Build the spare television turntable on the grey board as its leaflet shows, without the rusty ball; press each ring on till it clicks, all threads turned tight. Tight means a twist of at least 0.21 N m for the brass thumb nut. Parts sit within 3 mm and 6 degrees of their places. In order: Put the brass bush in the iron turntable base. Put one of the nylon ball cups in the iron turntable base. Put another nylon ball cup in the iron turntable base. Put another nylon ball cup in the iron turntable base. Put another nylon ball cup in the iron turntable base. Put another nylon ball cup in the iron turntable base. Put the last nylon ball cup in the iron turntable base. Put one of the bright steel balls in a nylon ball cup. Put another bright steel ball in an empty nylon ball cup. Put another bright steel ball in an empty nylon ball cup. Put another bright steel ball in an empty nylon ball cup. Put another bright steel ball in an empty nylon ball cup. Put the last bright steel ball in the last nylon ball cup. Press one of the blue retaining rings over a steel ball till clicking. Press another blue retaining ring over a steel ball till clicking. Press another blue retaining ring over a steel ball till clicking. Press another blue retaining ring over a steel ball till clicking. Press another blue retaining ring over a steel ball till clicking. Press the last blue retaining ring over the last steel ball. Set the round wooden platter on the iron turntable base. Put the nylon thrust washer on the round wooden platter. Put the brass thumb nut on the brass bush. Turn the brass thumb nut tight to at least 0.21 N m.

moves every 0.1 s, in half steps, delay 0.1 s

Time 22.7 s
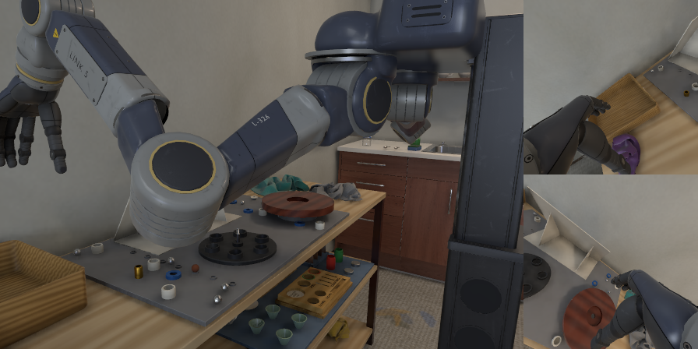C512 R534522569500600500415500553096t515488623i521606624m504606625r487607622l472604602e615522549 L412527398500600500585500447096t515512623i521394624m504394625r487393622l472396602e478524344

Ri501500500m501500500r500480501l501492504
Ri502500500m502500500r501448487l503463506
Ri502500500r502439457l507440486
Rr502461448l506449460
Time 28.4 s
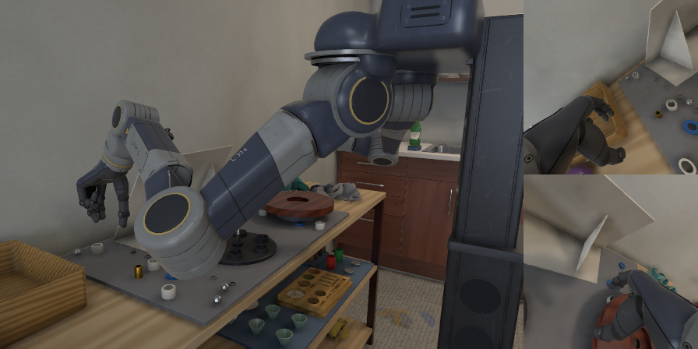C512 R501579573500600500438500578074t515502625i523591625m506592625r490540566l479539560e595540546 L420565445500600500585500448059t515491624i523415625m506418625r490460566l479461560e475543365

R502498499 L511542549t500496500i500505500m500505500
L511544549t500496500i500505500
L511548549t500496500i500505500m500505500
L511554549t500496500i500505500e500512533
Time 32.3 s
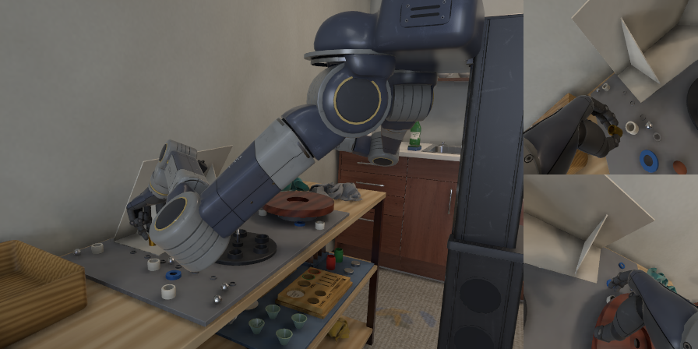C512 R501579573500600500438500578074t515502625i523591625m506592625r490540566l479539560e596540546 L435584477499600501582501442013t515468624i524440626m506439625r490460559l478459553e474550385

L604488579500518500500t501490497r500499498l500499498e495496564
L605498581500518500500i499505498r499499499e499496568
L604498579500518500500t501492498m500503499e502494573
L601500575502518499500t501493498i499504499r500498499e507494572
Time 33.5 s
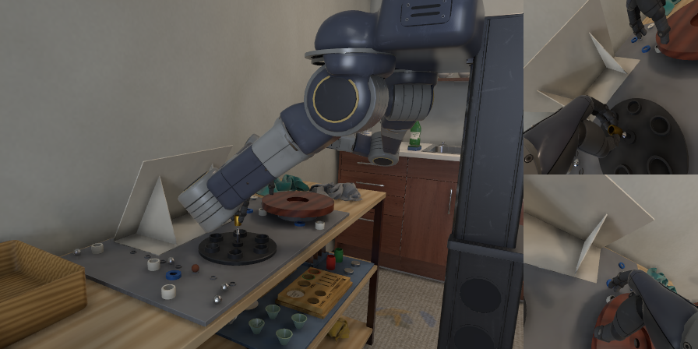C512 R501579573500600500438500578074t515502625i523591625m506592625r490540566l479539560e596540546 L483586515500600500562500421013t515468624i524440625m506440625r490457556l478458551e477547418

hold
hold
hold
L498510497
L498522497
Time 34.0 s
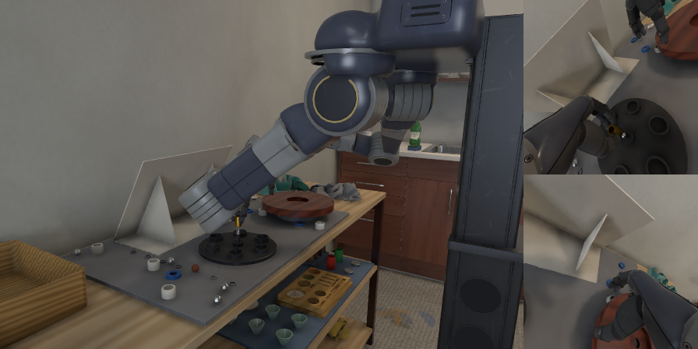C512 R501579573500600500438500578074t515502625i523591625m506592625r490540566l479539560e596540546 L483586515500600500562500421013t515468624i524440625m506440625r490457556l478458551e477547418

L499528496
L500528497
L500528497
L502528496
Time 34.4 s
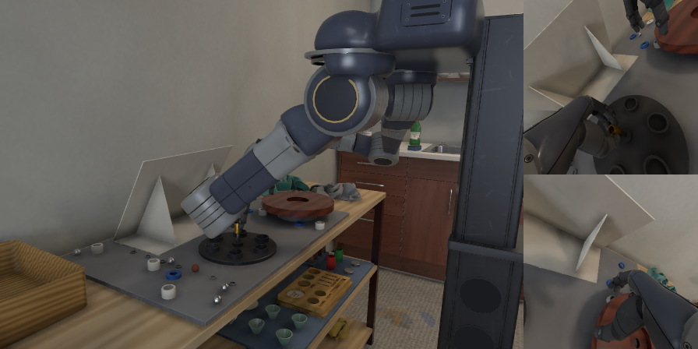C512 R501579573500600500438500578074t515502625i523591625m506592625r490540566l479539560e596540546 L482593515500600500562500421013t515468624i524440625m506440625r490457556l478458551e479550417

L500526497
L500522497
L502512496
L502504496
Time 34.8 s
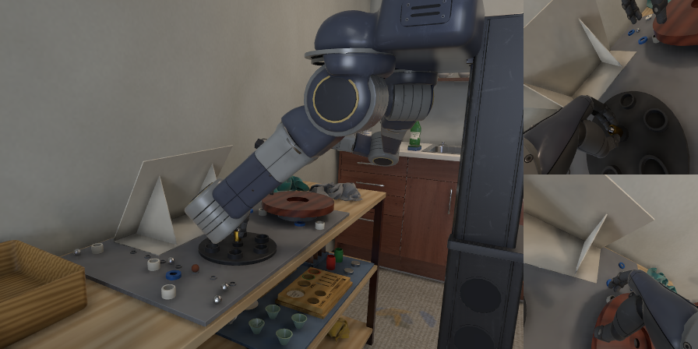C512 R501579573500600500438500578074t515502625i523591625m506592625r490540566l479539560e596540546 L482598515500600500562500421013t515468624i524440625m506440625r490457556l478458551e480552416

hold
L500498497
Lt501492498i499505499m500504499
Lt500497500i500502500m500501500
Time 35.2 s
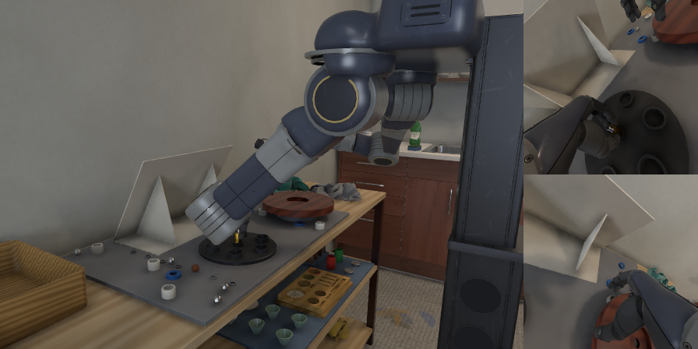C512 R501579573500600500438500578074t515502625i523591625m506592625r490540566l479539560e596540546 L482599515500600500562500421013t515468624i524440625m506440625r490457556l478458551e480552416

Lt500501500i500499500m500499500
Lt500502500i500498500m500498500
Lt500503499i500497499m500497499
Lt500504500i500496500m500496500
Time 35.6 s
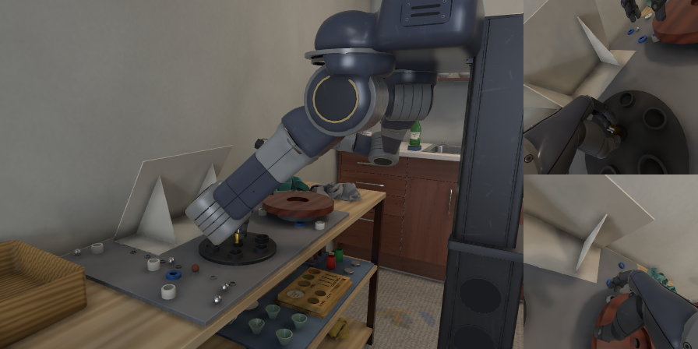C512 R501579573500600500438500578074t515502625i523591625m506592625r490540566l479539560e596540546 L482599515500600500562500421017t515470624i524438625m506438625r490457556l478458551e480552416

Lt500503500i500495500m500496500r500501501l500500501
Lm500496500r500502504l501502503
Lt500501500m500498500r500501503l501503504
L500496497t500501500r500501506l500501504
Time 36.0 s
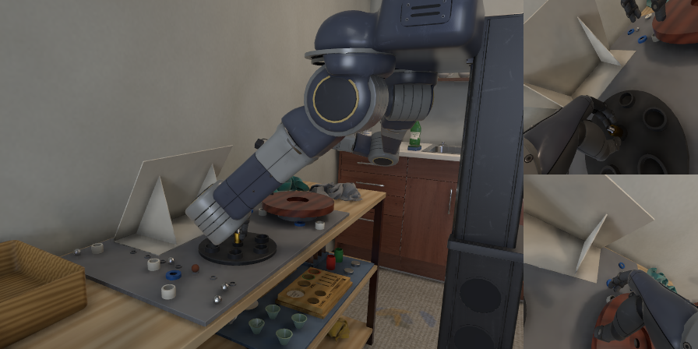C512 R501579573500600500438500578074t515502625i523591625m506592625r490540566l479539560e596540546 L482599515500600500562500421025t515473624i524433625m506433625r490459558l479459553e480552416

L500494497t500502500i499499500m500499500l500500503
L495478494l500500503e487488500
L482464486t500503500i500497500m500498500r500500502
L447468462r500500502l500500502
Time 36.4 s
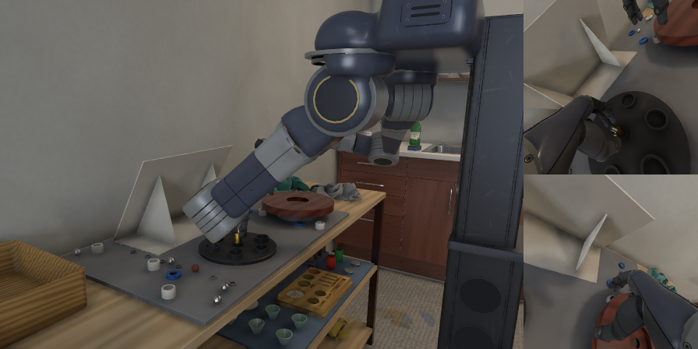C512 R501579573500600500438500578074t515502625i523591625m506592625r490540566l479539560e596540546 L481595513500600500562500421029t515475624i524431625m506431625r490459564l478460558e478550415

L413482440t500503500i500497500m500497500
L397494429r500501502e478498427
L396496431t500503500i500497500m500496500l501501501e480492430
L396498431e485492436
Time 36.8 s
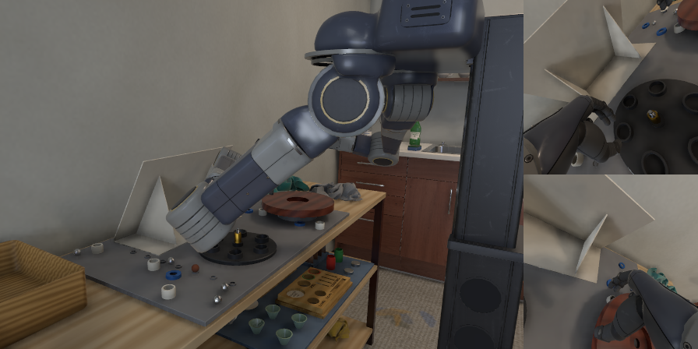C512 R501579573500600500438500578074t515502625i523591625m506592625r490540566l479539560e596540546 L462592502500600501562500421034t515478624i524429625m506429625r490460566l478460559e475550404

L400500433t500503500i500497500m500497500e490492443
L408504437e491490452
L417508442t500502500i500498500m500498500
L431516451
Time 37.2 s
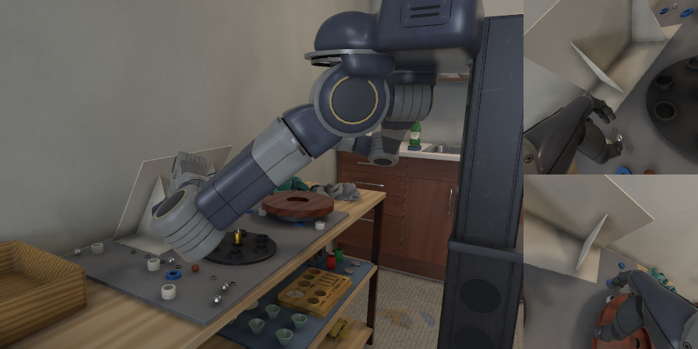C512 R501579573500600500438500578074t515502625i523591625m506592625r490540566l479539560e596540546 L441593488500600500562500421041t515481624i524425625m507425625r490460566l479461560e472548390

L447520462
L466524475
L482524486
L494514495
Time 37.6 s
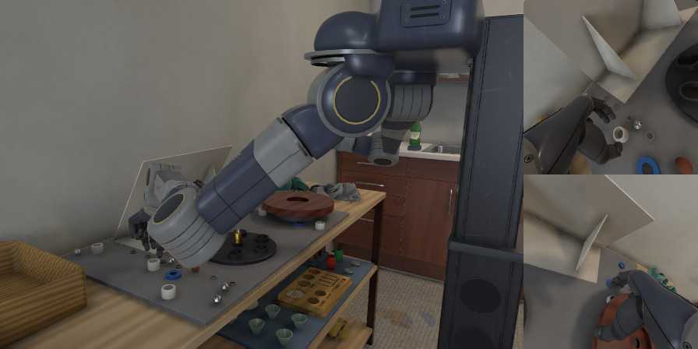C512 R501579573500600500438500578074t515502625i523591625m506592625r490540566l479539560e596540546 L431598481500600500562500421042t514481624i524424625m507424625r490460566l479461560e473548386

hold
hold
hold
L500514497498498501500
L499528496t501496500i500504500m500503500
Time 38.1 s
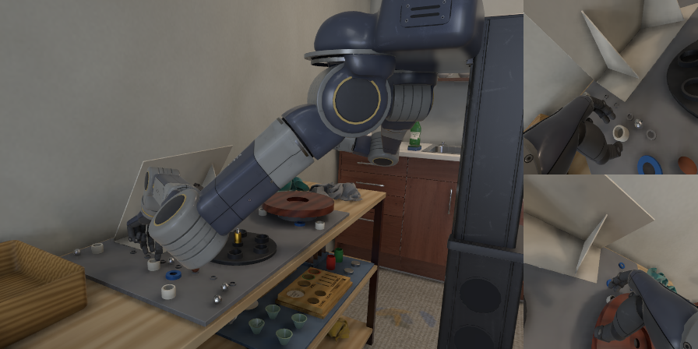C512 R501579573500600500438500578074t515502625i523591625m506592625r490540566l479539560e596540546 L430599481500600500562500421042t514481624i524424625m507424625r490460566l479461560e473549386

L500530497t501490500i500510500m500511500
L503522498t501496500i500501500m500501500r500499499l500500499e501502502
L503512498i500502500m500501500l500499500
Lt500498500i500504500m500504500
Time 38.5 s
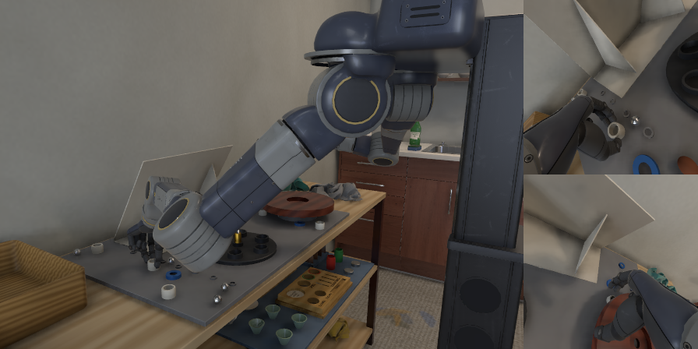C512 R501579573500600500438500578074t515502625i523591625m506592625r490540566l479539560e596540546 L430605481500600500562500422031t515475624i524429625m507429625r491460566l479461559e474550386

Lt499498500i500505500m500504500
Lt499497500i500504500m500504500r500500501
Lt500499500i499501500m499500500
Lt501495499i499502499m500502499r500500499l500500498
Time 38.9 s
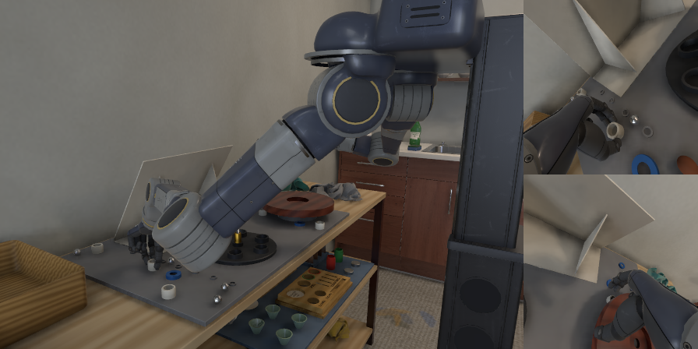C512 R501579573500600500438500578074t515502625i523591625m506592625r490540566l479539560e596540546 L430606480500600500562500422027t515475624i524433626m507433625r491459566l479460560e474550386

L502494499t502491498i499504499m500504499r499500497
L503476500l501500497
L511456504t501491498i500506499m500504499r500500497
L542452526t501491498m500505498r500500497l501500498
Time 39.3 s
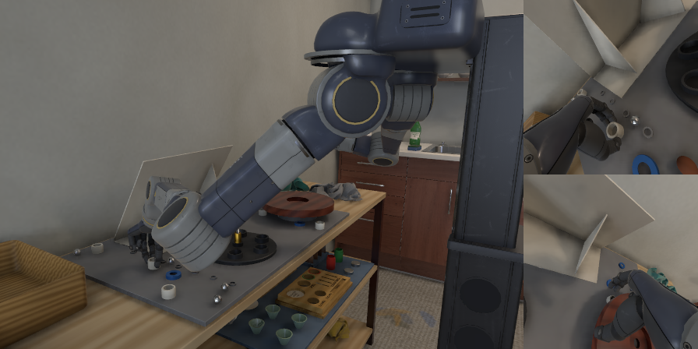C512 R501579573500600500438500578074t515502625i523591625m506592625r490540566l479539560e596540546 L430603481500600500562500422025t516473624i523433625m506434625r490460564l479460557e474550386

L573458548t501490498r500500497l500500498
L590474560r500500497l500500498e497498542
L591488562i499506499l500500498e500500550
L585498557r500499497l500499498e505504551
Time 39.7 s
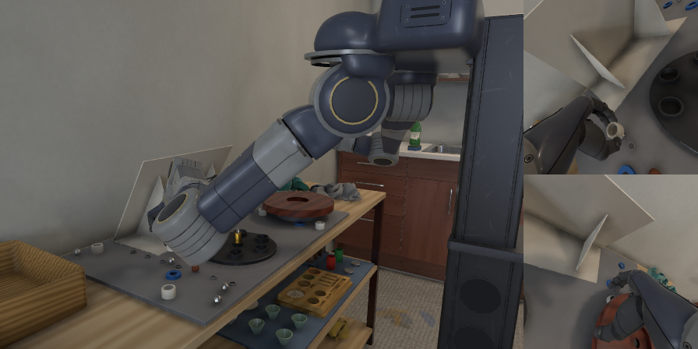C512 R501579573500600500438500578074t515502625i523591625m506592625r490540566l479539560e596540546 L446595492500600500562500422024t515473624i524434625m506434625r490460560l479460554e473550394

L576502548i499506498l500499498e508506547
L562504539e507504540
L548504531502500499500t501489498r500499498l500499498e507502532
L534506519
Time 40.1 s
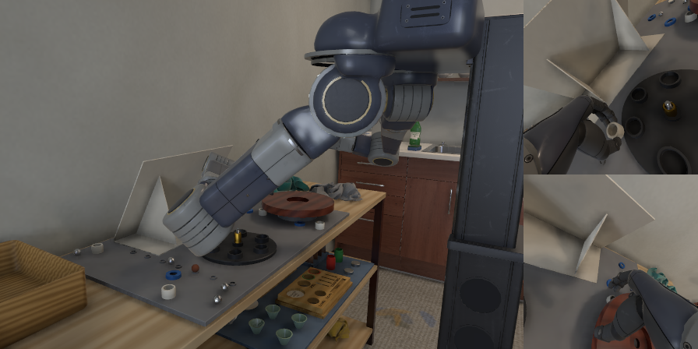C512 R501579573500600500438500578074t515502625i523591625m506592625r490540566l479539560e596540546 L460595501500600500562500422024t515473624i524434625m506434625r490459558l478459552e474551401

L523506510
L511506504r499498499
hold
hold
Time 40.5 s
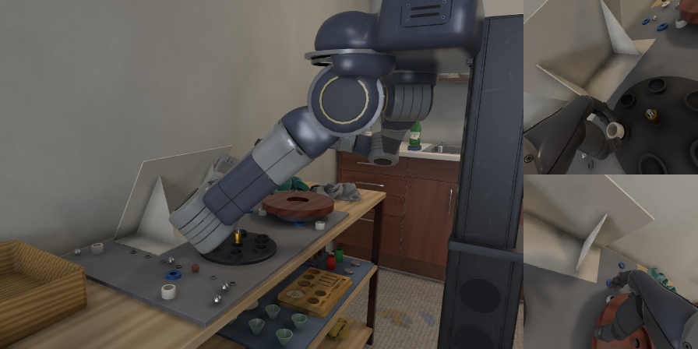C512 R501579573500600500438500578074t515502625i523591625m506592625r490540566l479539560e596540546 L465597505500600500562500422024t515473624i524434625m506434625r490458556l478458551e476551405

L500500497
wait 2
L500508497
L499516498
L502520499
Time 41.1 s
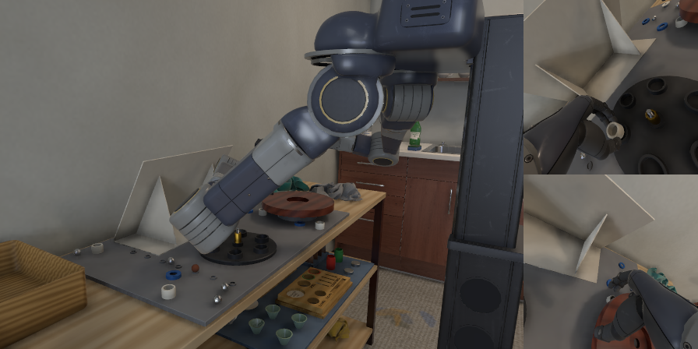C512 R501579573500600500438500578074t515502625i523591625m506592625r490540566l479539560e596540546 L465598505500600500562500422024t515473624i524434625m506434625r490457555l478458551e476551405

L502516499
L500508497
Lt503489497m499504499
hold
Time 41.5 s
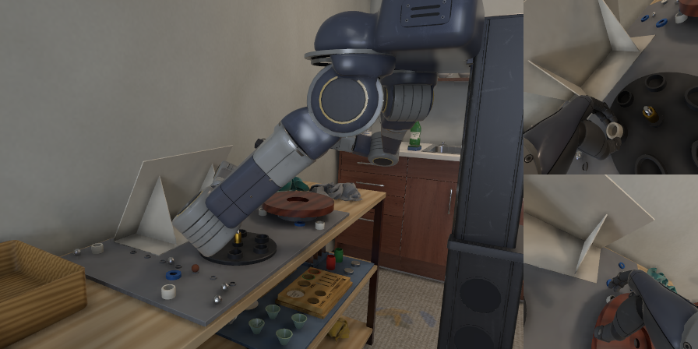C512 R501579573500600500438500578074t515502625i523591625m506592625r490540566l479539560e596540546 L465601505500600500562500422024t515473624i524434625m506434625r490457555l478458551e477553405

hold
R500498497 Lt501495499i499503500m500502500
Lt499500500i500501500m501500500
L500500497t500502500i500498500m501498500
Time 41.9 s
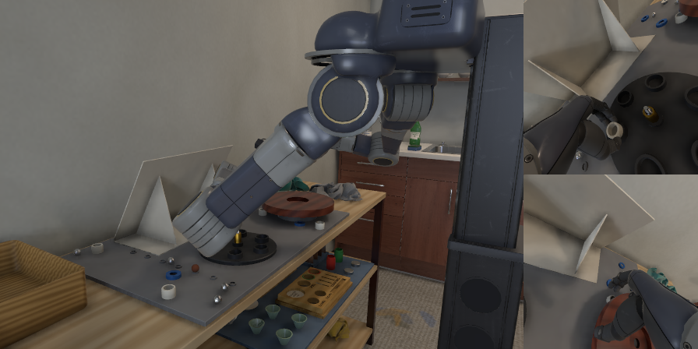C512 R501579573500600500438500578074t515502625i523591625m506592625r490540566l479539560e596540546 L465601505500600500562500422025t516474624i524434625m506434625r490457555l478458551e477553405

Lt500502500i500497500m500497500
Lt500503500i500495500m500496500
Lt500503500i500495500m500496500
Lt500503500m500496500
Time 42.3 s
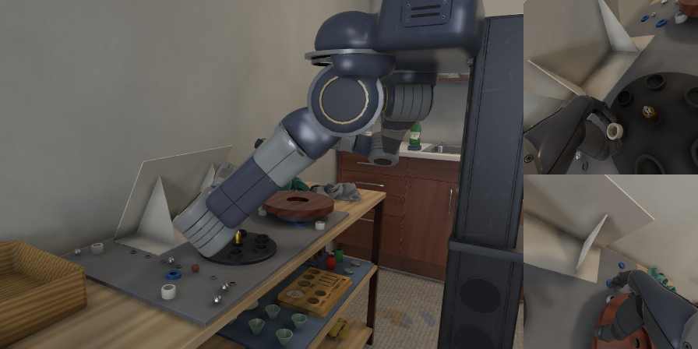C512 R501579573500600500438500578074t515502625i523591625m506592625r490540566l479539560e596540546 L465601505500600500562500422031t515477624i524430625m506431625r490457555l478458551e477553405

Lm500496500
L500498497
L500496497m500499500r500501502l500501501
L500484493r500502504l500501504
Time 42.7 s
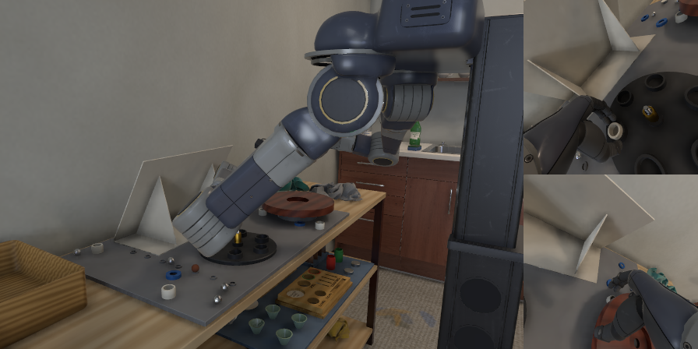C512 R501579573500600500438500578074t515502625i523591625m506592625r490540566l479539560e596540546 L465601505500600500562500422036t515479624i524428625m506427625r490457555l478458551e477553405

L498466487i500499500r501503505l500501503
L490462460t500501500r500501506l501501505
L478476417e498506424
L471490387t500501500i500498500m500499500r500499503l500500503e509514396
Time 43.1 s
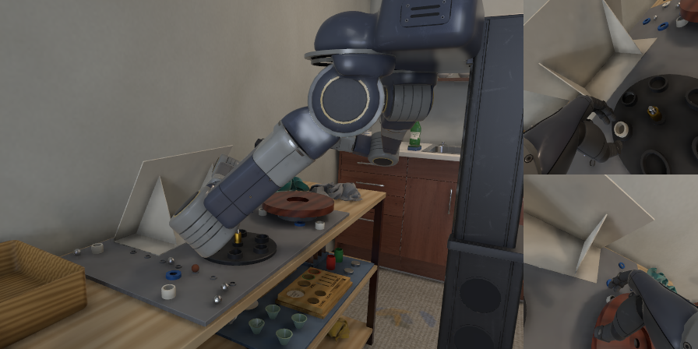C512 R501579573500600500438500578074t515502625i523591625m506592625r490540566l479539560e596540546 L464596501500600500563500422037t515479624i524427625m506427625r490460561l478460555e476552401

L466496378t500501500r500500502l500500502e523516390
L467498380499502498500t500502500m500498500r500500502e533512393
L469500381e538504397
L471502387i499499500r500501501l501500501e541496404
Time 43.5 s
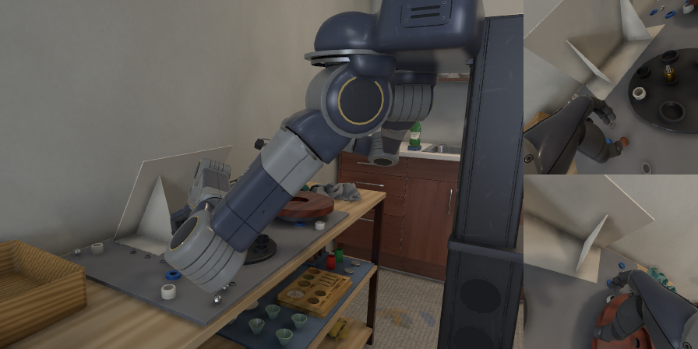C512 R501579573500600500438500578074t515502625i523591625m506592625r490540566l479539560e596540546 L457594476500600501562500422040t515480624i524426625m506426625r490459565l478460558e481556377

L472504396e541492417
L476508411l500501501e534490432
L481512427e528488447
L487514445
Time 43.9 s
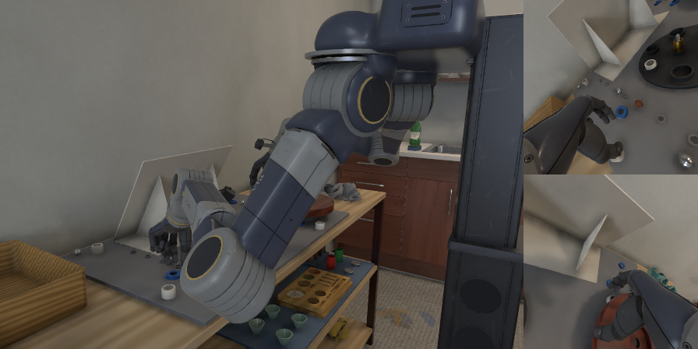C512 R501579573500600500438500578074t515502625i523591625m506592625r490540566l479539560e596540546 L450595454500600501562500421042t515481624i523425625m506425625r490460566l479461559e490555359

L492516466
L497514482l501500500
L500508493
hold
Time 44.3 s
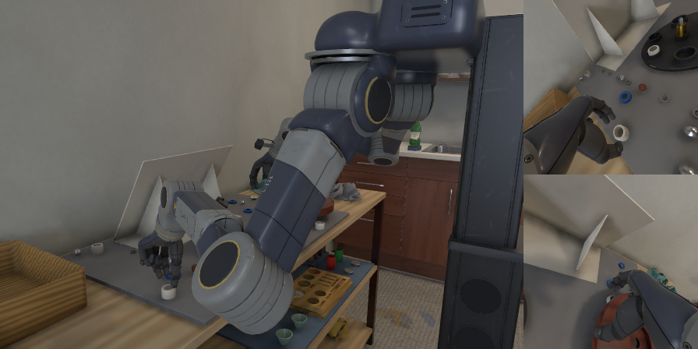C512 R501579573500600500438500578074t515502625i523591625m506592625r490540566l479539560e595540546 L448599446500600500562500421042t515482624i523425625m506425625r490460566l478461560e495553353

hold
hold
L502514499
L500528500500500503500t500496500i500503500m500503500
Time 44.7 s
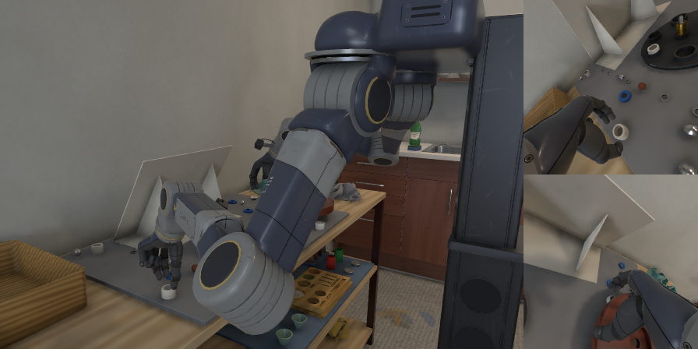C512 R501579573500600500438500578074t515502625i523591625m506592625r490540566l479539560e595540546 L448599446500600500562500421042t515482624i523425625m506425625r490460566l479461560e495554353

L500528500t500495500i500510500m500510500
L502522499
Lt500496500i500504500m500504500
L502502499t500496500i500502500m500501500
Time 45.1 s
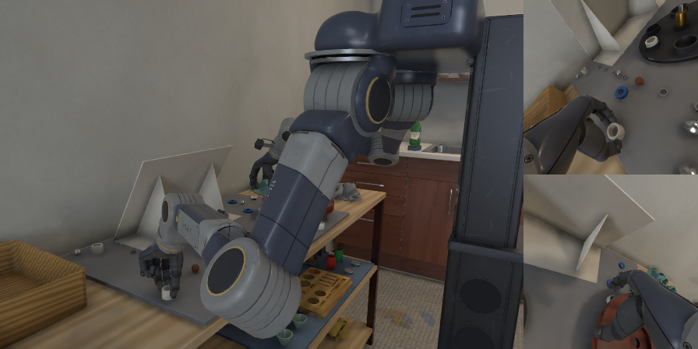C512 R501579573500600500438500578074t515502625i523591625m506592625r490540566l479539560e595540546 L448605446500600500562500421028t515477624i523434625m506434625r490460566l479461560e497555354

Lt500496500
Lt500499500i501500500
Lt501495499i500502500m500502500r500500499l500500499
Lt501491498i499504499m500504499r500500497l500500497
